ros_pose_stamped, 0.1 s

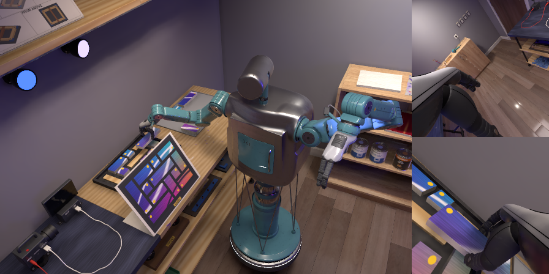R 237 -674 86, 0 0 -100, 16 -99 0, 29, tips 15 16 124, 15 76 125, 6 45 63. L 386 416 511, 0 0 -100, -100 0 0, 96, tips 15 12 123, 21 -106 124, 4 -106 125. Base. Camera 1155 610 1271, -58 -52 -63, -61 79 -9
right_pose: {position: {x: 0.2368, y: -0.6737, z: 0.0859}, orientation: {x: -0.997, y: -0.078, z: 0.001, w: 0.001}}
right_gripper: {position: 0.0289}
right_thumb: {thumb_x: 0.0154, thumb_y: 0.0162, thumb_z: 0.1242}
right_index: {index_x: 0.0151, index_y: 0.0755, index_z: 0.1253}
right_middle: {middle_x: 0.0063, middle_y: 0.0446, middle_z: 0.0631}
left_pose: {position: {x: 0.3858, y: 0.4158, z: 0.5105}, orientation: {x: -0.707, y: 0.707, z: 0.000, w: 0.001}}
left_gripper: {position: 0.0960}
left_thumb: {thumb_x: 0.0152, thumb_y: 0.0120, thumb_z: 0.1231}
left_index: {index_x: 0.0212, index_y: -0.1056, index_z: 0.1242}
left_middle: {middle_x: 0.0041, middle_y: -0.1062, middle_z: 0.1253}
base: {forward: 0.0000, left: 0.0000, turn_left: 0.000}

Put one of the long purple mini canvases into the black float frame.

right_pose: {position: {x: 0.3002, y: -0.6658, z: 0.0849}, orientation: {x: -0.997, y: -0.081, z: -0.001, w: 0.001}}
right_gripper: {position: 0.0134}
right_thumb: {thumb_x: 0.0163, thumb_y: 0.0325, thumb_z: 0.1215}
right_index: {index_x: 0.0173, index_y: 0.0588, index_z: 0.1223}
right_middle: {middle_x: 0.0063, middle_y: 0.0447, middle_z: 0.0630}
